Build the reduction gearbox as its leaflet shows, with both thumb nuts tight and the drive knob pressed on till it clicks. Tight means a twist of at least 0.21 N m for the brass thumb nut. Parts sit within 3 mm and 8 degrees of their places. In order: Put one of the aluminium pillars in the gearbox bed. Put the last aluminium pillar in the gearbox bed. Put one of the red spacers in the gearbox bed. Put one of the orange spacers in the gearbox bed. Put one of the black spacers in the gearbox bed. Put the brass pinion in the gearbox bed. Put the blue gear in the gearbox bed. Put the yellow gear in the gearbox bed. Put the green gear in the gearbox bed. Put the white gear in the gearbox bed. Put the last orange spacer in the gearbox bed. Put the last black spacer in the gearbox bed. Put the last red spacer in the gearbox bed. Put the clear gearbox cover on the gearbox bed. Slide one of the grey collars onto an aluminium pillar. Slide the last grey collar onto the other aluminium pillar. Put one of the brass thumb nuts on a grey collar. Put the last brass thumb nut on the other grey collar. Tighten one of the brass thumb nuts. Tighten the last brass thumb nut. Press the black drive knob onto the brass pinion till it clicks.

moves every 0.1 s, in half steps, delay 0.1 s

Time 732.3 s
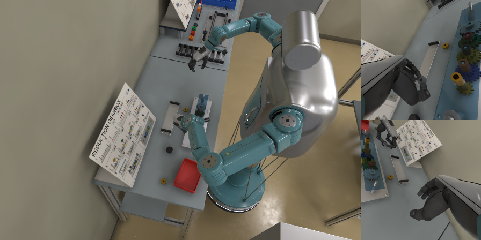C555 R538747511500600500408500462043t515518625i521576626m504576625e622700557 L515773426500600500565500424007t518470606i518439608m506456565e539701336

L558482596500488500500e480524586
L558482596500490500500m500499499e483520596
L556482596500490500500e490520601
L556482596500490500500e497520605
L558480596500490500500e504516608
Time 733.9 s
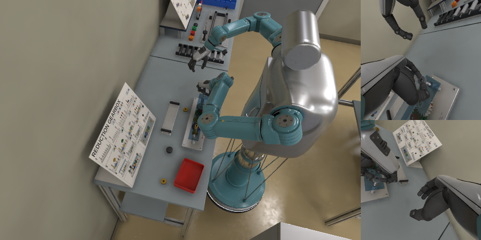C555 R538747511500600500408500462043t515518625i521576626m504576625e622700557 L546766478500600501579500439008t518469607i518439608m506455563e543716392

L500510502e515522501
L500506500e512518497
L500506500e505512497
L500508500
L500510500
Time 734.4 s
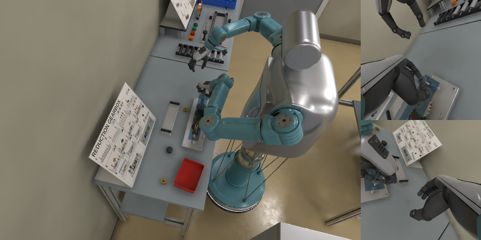C555 R538747511500600500408500462043t515518625i521576626m504576625e622700557 L546768478498600500579502439008t518469607i518439608m506455563e546720392

L500508500
hold
hold
hold
L500506500
L500514500
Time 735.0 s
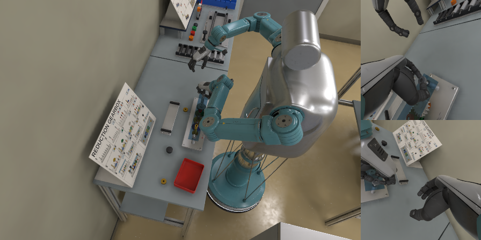C555 R538747511500600500408500462043t515518625i521576626m504576625e622700557 L546770478498600500579502439008t518469607i518439608m506455563e546721392

L500518500
L500516500
L500510500
hold
hold
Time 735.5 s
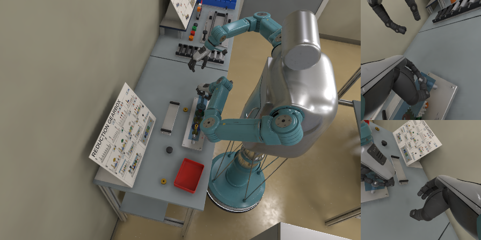C555 R538747511500600500408500462043t515518625i521576626m504576625e622700557 L546773478498600500579502439008t518469607i518439608m506455563e547722392

hold
Lt500499499i501504498
Lt500501500i500501500
L500500500500502500500i500499500
Lt500502500i500498500
L500498500t500502500i500497500
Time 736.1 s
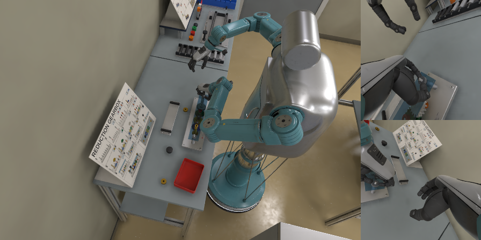C555 R538747511500600500408500462043t515518625i521576626m504576625e622700557 L546773478498600500579502438009t518471607i518438608m506455563e547722392

Lt500503501i500497500
L500496500t499508500i499491500m500501504
R500500498 L500494500t497509499i498488499m500502507
R495508487500494500500 L500482498t497508499m500501509
R489520470500488500500 L498468492t500505499
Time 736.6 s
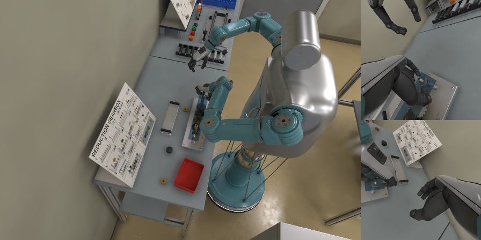C555 R537747510500600500408500462043t515518625i521576626m504576625e622700557 L546772478498600500578502438023t516479606i517427608m506457568e547722392

R482534445500478500500 L493460471500504500500t501502500m500499504
R475546424500470500500 L490460445500508500500m500500502e469478445
R470554412502466500500 L486468421500512498500m500500502e466478420
R470554410502466500500 L483474405500514498500e470480400
R470554412500466500500 L483478397500514498500e480480390
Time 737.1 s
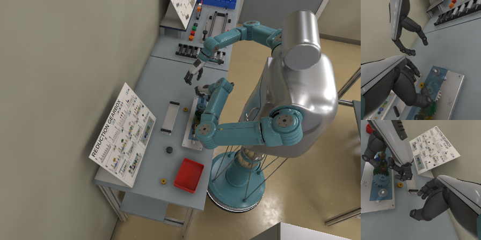C555 R531758493501600500420501441043t515518625i521576626m504576625e610710551 L544763465498600501574502433027t516482606i516424607m506457574e541717381

R470554412498466502500 L483478397500514498500e487474386
R473552416500466502500 L483480397498514498500e495468384
R474550422500468500500 L483480397498514498500e505464384
R478550437500474500500 L481478398500514500500e515460382
R486552456500482502500 L481480398500514498500e525456382
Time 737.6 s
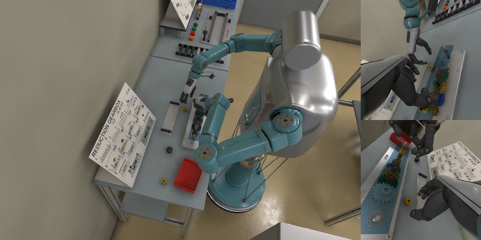C555 R524772471501600500441501419043t515518625i521576626m504577625e594720537 L539757438499600501565501424027t516482606i516424607m506456574e538710351

R493548477 L484480399498516498500e536452385
R498540492 L484478399498516498500e547446391
R502526498500500500500 L484478399500514498500
R500510500 L484478399500514498500
L482480400500514498500
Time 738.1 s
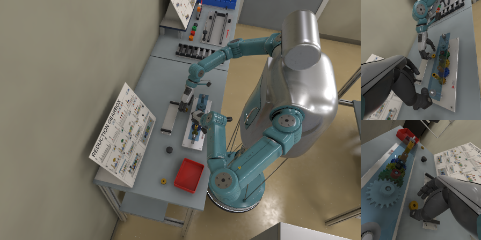C555 R523782467500600501446501416043t515518625i521576626m504577625e591725530 L535751411500600500554500416027t516482606i516424607m506456574e549698320

L483482405500514498500
L486484427500510500500
L491490453500506500500
L495496477
hold
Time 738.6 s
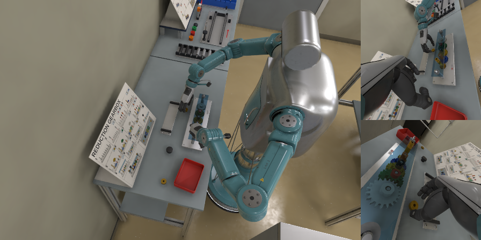C555 R522782467500600501446500416043t515518625i521576626m504577625e591725530 L531747392500600501546501411027t516482606i516424607m506456574e565688303

hold
hold
R500510500498500500500t500507500i500495500m500495500
R498520500
R500524500t500507500i500495500m500495500
R500522500t500506500i500494500m500495500
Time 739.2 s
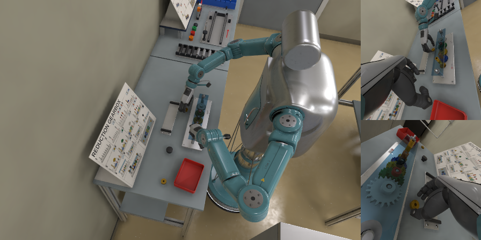C555 R522784467500600500446500416036t515522625i521572626m504573625e591725529 L531747392500600500546500411027t516482606i516424607m506456574e566687303

R500516500t500505500i500495500m500495500
Rt500505500i500494500m500495500
R500502500t500500499i500494500m500495500
Ri500494500m500495500
Ri500499500m500495500
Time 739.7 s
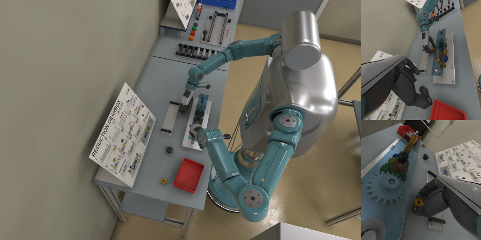C555 R522788467500600500446500416023t515528625i521566626m504566625e591727528 L531747392500600500546500411027t516482606i516424607m506456574e566687303

R500498500m500494500
R500482500i500497499m500499499
R502460502t501506499i500494499m500499499
R510434506t501509498i500492498
R521418510500502500500t500507499i500495499
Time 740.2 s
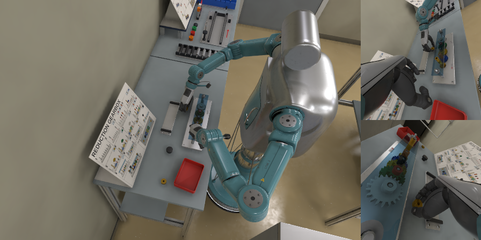C555 R523784467500600500446500416022t515526624i521562625m504563625e591725530 L531747392500600500546500411027t516482606i516424607m506456574e566687303

R525430513500512498500t500508499m500498499
R528452514500524498500i499495499
R530468516500534498500t501509498i499494498m500497499
R532472515500538500500t501510498i499493498
R539474518500538500500
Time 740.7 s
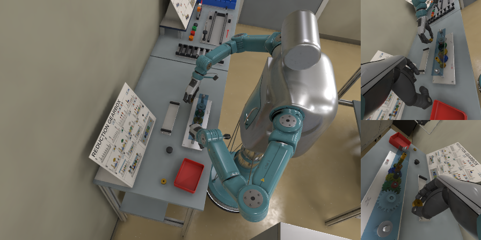C555 R529768470500600500433500425020t515527624i521562626m504563625e597721538 L531747392500600500546500411027t516482606i516424607m506456574e566687303

R544474521500538500500
R546474523500538500500
R548476522500538498500
R544476521500538498500
R539482518500536500500
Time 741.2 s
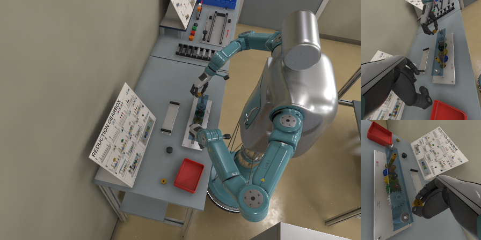C555 R540761476500600500412500453020t515527624i521561626m504563625e607721544 L531747392500600500546500411027t516482606i516424607m506456574e566687303

R530498514500524500500
R520514508500512498500t501508498i500494498
R509514504t501507498
Ri500495498m501498499
hold
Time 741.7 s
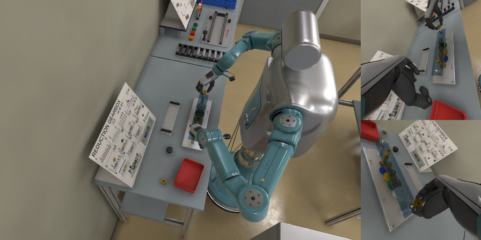C555 R547761479500600499404500471020t515527624i522561626m504563625e613721546 L531747392500600500546500411027t516482606i516424607m506456574e566687303

hold
R498504498494500501500
R496506499488500501500
R496506501490500500500
R498506500
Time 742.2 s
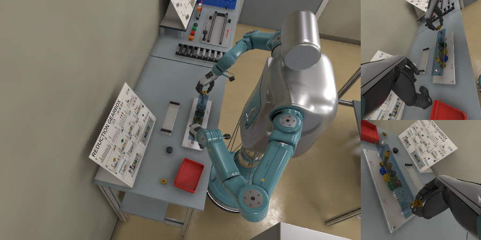C555 R547762479500600495404499471020t515527624i522561625m505563625e615721546 L531747392500600500546500411027t516482606i516424607m506456574e566687303

R500508500
R502508500
R500508500
R500508500
R500508500
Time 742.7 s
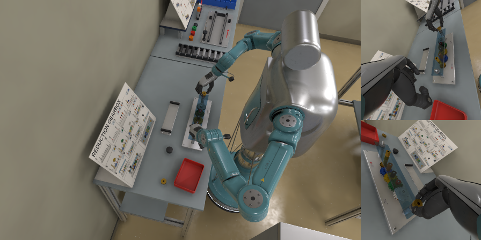C555 R547764479500600493404498471020t515527624i522561625m505563625e616721546 L531747392500600500546500411027t516482606i516424607m506456574e566687303

R500508500
hold
hold
hold
Lt501502504i499497506m500500504
Lt503509512i500488514m499499520
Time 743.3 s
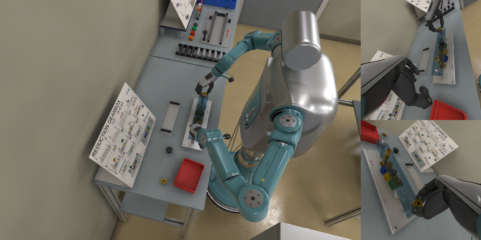C555 R547765479500600493404498471020t515527624i522561625m505563625e616722546 L531747392500600500546500411027t516482606i516424608m506457574e566687303

Lt499519517i502477516m498471544
Rt502509498i499495499 Lt496524513i503476510m498445546
Lt498521505i505484503m499446530
Lm500461508
Lt500506499m500482500
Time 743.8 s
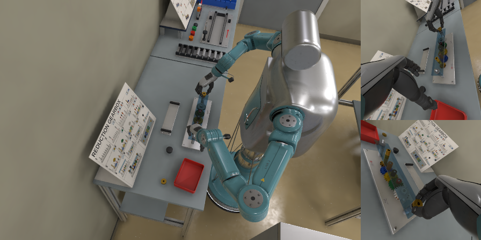C555 R547765479500600493404498471020t515527624i521561625m505563625e616722546 L531747392500600500546500411093t515509624i519395624m504406626e566687303

hold
hold
Rt502510498
Rt502508499 L498500498t500497501i500506501m500502500
Rt501503500i500498500m500499500 L490508490t500492501i500511501m500508499
Rt500499500i500501500m500501500 L476518477498498500500t500489502i500514501m500511500
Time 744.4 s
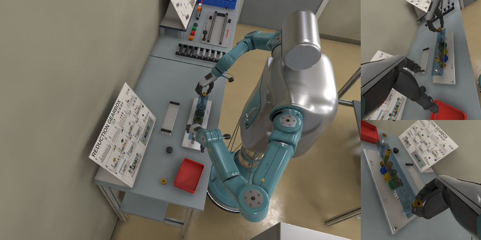C555 R547765479500600493404498470020t515527624i521561625m505563625e616722546 L531747392500600500546500411096t515511623i521398625m504395626e566687303

Rt500499500i500501500m500502500 L460532460500494500500t500488501i500512500m500512500
Rt500498500i500502500m500502500 L443542445500492500500t500488500i500511500m500513500
R500500500t500498500i500503500m500503500 L435548437500492500500t500490500i500511500m500512500
R500498500t500494500i500508500m500507500 L432550435500492500500t500491500i500511500m500512500
R500496500t500493500i500511500m500509500 L434550433500490500500t500490500i500505500m500511500
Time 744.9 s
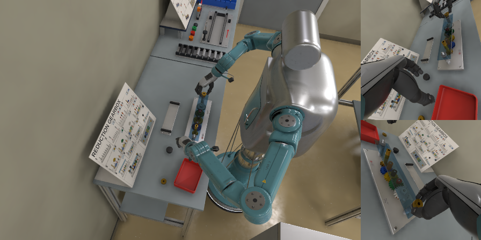C555 R547765479500600493404498470026t515524624i521564626m505566625e616722546 L518757379500600500551500414063t515494625i521417626m504414625e569688302

R500492500t500495500e495492505 L434550433498490500500t500490500i500505500m500505500
R500482500t500499500 L434550435498490502500t500497500i500501500
R501472504 L435552437498492502500t501494499i500508499m500503499e479512515
R505462511500496500500 L439558440498492500500t500500499i500501500m500502500
R509456521502488500500 L448562450500492500500t500496500i500503500m500502500
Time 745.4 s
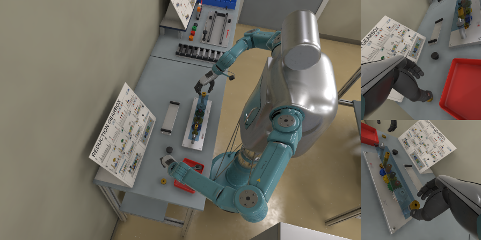C555 R547760479500600493405498470040t515519624i521574626m504574625e615720547 L500771362500600500558499418045t515484624i521426625m504422625e566691304

R515460531504478501500 L471558470t500499500i501497500
R519466541506472501500 L489544488t500499500
R523468546506468501500 L498522498498500502500
R523468546506468501500
R519474541504474501500 L500500500
